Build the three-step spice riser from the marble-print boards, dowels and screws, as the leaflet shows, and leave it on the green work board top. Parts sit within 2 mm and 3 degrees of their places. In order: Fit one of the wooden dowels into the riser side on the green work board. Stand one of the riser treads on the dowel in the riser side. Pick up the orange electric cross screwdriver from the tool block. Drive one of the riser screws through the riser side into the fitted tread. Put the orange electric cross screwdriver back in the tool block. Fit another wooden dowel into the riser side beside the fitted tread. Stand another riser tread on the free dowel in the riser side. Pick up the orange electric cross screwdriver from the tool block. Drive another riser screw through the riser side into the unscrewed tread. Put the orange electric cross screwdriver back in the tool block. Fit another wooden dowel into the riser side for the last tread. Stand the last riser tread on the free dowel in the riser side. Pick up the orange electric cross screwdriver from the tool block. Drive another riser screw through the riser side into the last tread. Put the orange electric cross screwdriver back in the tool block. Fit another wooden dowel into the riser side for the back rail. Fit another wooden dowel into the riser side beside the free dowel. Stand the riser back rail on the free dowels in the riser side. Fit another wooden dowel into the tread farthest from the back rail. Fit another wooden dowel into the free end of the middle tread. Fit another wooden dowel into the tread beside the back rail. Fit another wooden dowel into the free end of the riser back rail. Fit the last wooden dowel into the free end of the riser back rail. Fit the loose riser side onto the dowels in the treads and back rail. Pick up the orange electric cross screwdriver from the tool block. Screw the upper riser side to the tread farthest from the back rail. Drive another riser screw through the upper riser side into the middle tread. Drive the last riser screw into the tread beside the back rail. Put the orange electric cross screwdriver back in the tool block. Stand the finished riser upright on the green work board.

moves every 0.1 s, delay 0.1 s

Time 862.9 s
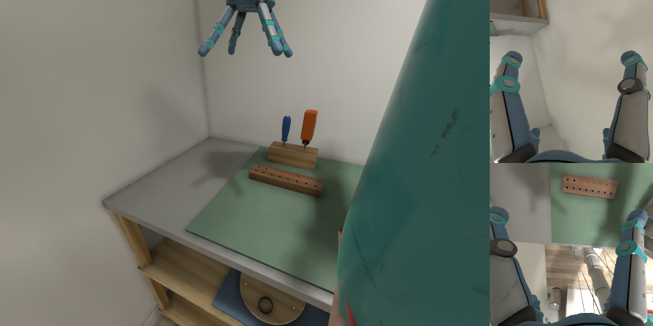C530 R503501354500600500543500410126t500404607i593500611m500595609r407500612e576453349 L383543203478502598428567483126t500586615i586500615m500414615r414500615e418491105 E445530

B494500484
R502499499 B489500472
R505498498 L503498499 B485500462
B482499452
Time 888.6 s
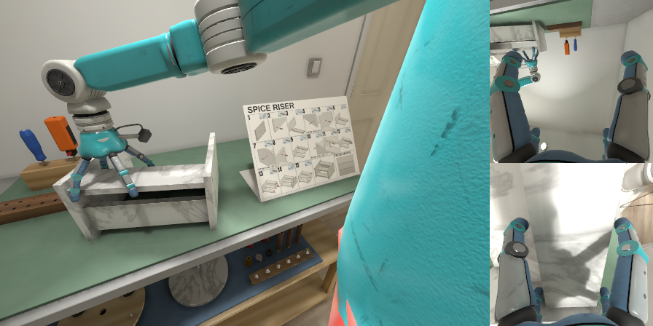C530 R426564337502600496438498422126t500420619i580500619m500580619r420500619e496493333 L383543203478502598428567483126t500586615i586500615m500414615r414500615e418490105 E445530

R500481500
R501470500
R503461499
R507457498t500498499i501500499m500502499r498500499
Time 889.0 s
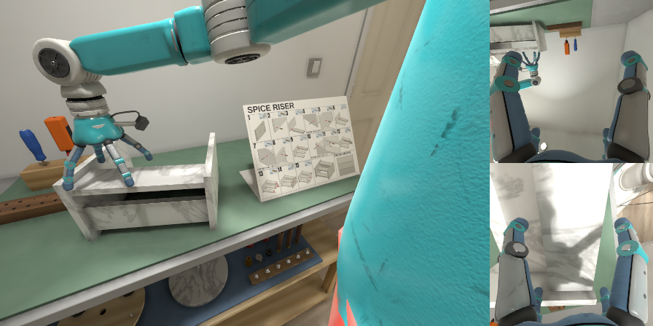C530 R426554337500600497438498422126t500420619i580500619m500580619r420500619e498490336 L383543203478502598428567483126t500586615i586500615m500414615r414500615e418490105 E445530

R516460497t500490493i510500493m500510493r490500493
R525463496t500482487i519500487m500519487r481500487
R536466495t500478482i523500481m500523481r477500481e531481523
R545466493t500484486
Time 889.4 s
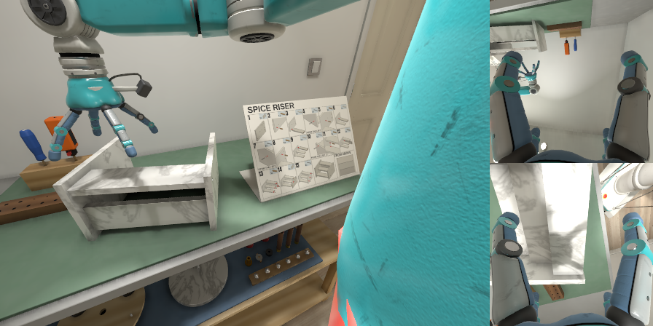C530 R435538336500600498438498422126t500407611i593500611m500592611r408500611e505482344 L383543203478502598428567483126t500586615i586500615m500414615r414500615e418490105 E445530

R547468492
R546470492
R536475494
R524483496
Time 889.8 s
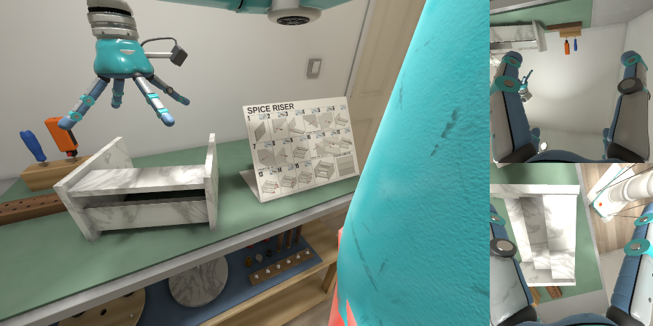C530 R454526333499600498438498422126t500396600i602500602m500602603r398500602e523475353 L383543203478502598428567483126t500586615i586500615m500414615r414500615e418491105 E445530

R513491497
hold
hold
hold
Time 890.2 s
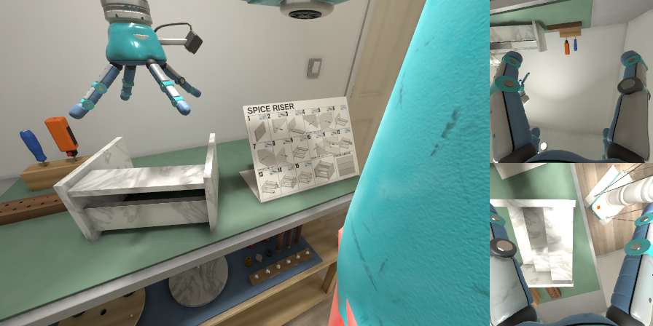C530 R459522332500600497438498422126t500395599i602500602m500602603r398500603e529473354 L383543203478502598428567483126t500586615i586500615m500414615r414500615e418491105 E445530

hold
hold
hold
hold
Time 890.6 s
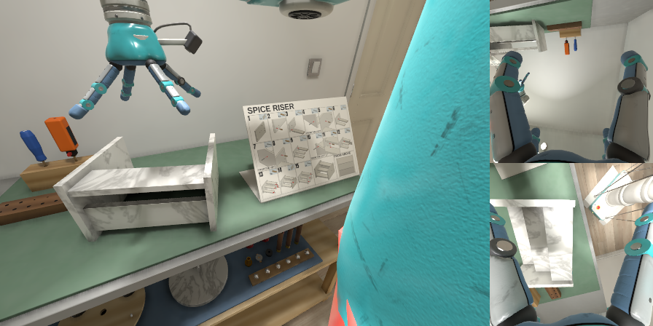C530 R459523332500600497438498422126t500395599i603500602m500602603r398500603e528473354 L383543203478502598428567483126t500586615i586500615m500414615r414500615e418491105 E445530

hold
hold
